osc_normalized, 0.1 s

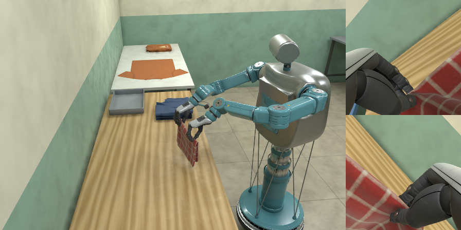R 658 -97 214, 21 1 -98, 98 0 21, 0, tips 15 37 126, 21 52 126, 4 52 126. L 653 99 231, 21 0 -98, -98 0 -21, 0, tips 16 -38 123, 20 -54 125, 4 -53 124. Base. Camera 1104 1260 1018, -25 -85 -46, -95 30 -2

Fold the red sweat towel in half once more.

[0.000, 0.000, 0.000, 0.000, 0.000, 0.000, 1.00, 0.000, 0.000, 0.000, 0.000, 0.000, 0.000, 0.000, 0.000, 0.000, 0.000, 0.000, 0.000, 0.000, 0.000, 0.000, 1.00, 0.000, 0.000, 0.000, 0.000, 0.000, 0.000, 0.000, 0.000, 0.000, -0.099, 0.020, -0.076]
